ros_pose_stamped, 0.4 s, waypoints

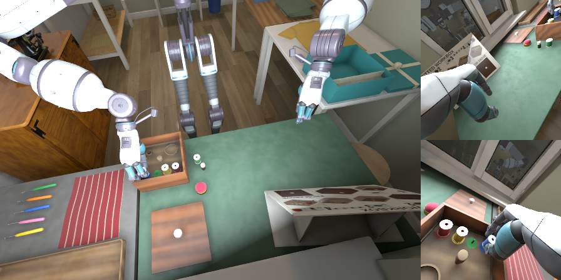R 574 -276 94, 15 -2 -99, 97 -17 15, 18, tips 21 37 153, 34 74 155, 8 77 154. L 503 363 163, 0 0 -100, -91 42 0, 21, tips 21 -29 154, 22 -87 155, 9 -55 93. Base. Camera 939 -33 745, -56 5 -83, 18 98 -7
right_pose: {position: {x: 0.5738, y: -0.2762, z: 0.0941}, orientation: {x: 0.762, y: 0.643, z: 0.052, w: 0.056}}
right_gripper: {position: 0.0177}
right_thumb: {thumb_x: 0.0213, thumb_y: 0.0374, thumb_z: 0.1528}
right_index: {index_x: 0.0338, index_y: 0.0741, index_z: 0.1547}
right_middle: {middle_x: 0.0084, middle_y: 0.0770, middle_z: 0.1542}
left_pose: {position: {x: 0.5031, y: 0.3626, z: 0.1634}, orientation: {x: -0.541, y: 0.841, z: 0.001, w: 0.002}}
left_gripper: {position: 0.0211}
left_thumb: {thumb_x: 0.0209, thumb_y: -0.0292, thumb_z: 0.1537}
left_index: {index_x: 0.0222, index_y: -0.0869, index_z: 0.1551}
left_middle: {middle_x: 0.0089, middle_y: -0.0546, middle_z: 0.0929}
base: {forward: 0.0000, left: 0.0000, turn_left: 0.000}

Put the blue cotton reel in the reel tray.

right_pose: {position: {x: 0.5734, y: -0.2759, z: 0.0882}, orientation: {x: 0.761, y: 0.641, z: 0.068, w: 0.071}}
right_gripper: {position: 0.0039}
right_thumb: {thumb_x: 0.0211, thumb_y: 0.0485, thumb_z: 0.1498}
right_index: {index_x: 0.0328, index_y: 0.0691, index_z: 0.1532}
right_middle: {middle_x: 0.0091, middle_y: 0.0720, middle_z: 0.1522}
left_pose: {position: {x: 0.5032, y: 0.3628, z: 0.1634}, orientation: {x: -0.541, y: 0.841, z: 0.001, w: 0.002}}
left_gripper: {position: 0.0207}
left_thumb: {thumb_x: 0.0210, thumb_y: -0.0292, thumb_z: 0.1537}
left_index: {index_x: 0.0218, index_y: -0.0870, index_z: 0.1551}
base: {forward: -0.0001, left: 0.0000, turn_left: 0.000}
